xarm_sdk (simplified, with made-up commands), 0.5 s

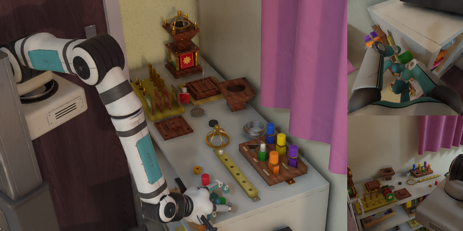R 279 -506 23, 85 -6 -53, -9 96 -26, 33, tips 0 -29 147, -22 7 87, -9 -14 111, -17 23 147, -39 -13 146. Base. Camera -594 -1286 1115, 57 61 -55, 69 -72 -8
arm.set_servo_cartesian([279.3, -505.9, 22.9, -153.8, 54.0, -152.7])
arm.set_gripper_position(179)
arm.move_thumb(0.0, -28.6, 146.6)
arm.move_index(-21.5, 7.3, 87.2)
arm.move_middle(-9.4, -14.1, 111.4)
arm.move_ring(-16.6, 23.2, 146.7)
arm.move_little(-38.7, -13.0, 146.5)
base.move(0.0, 0.0, 0.0)

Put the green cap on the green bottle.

arm.set_servo_cartesian([279.2, -506.5, 21.1, -153.8, 54.0, -152.8])
arm.set_gripper_position(144)
arm.move_thumb(0.0, -20.6, 146.6)
arm.move_index(-20.1, 6.6, 93.4)
arm.move_middle(-11.5, -16.4, 104.8)
arm.move_ring(-13.6, 19.2, 146.7)
arm.move_little(-38.6, -13.0, 146.4)
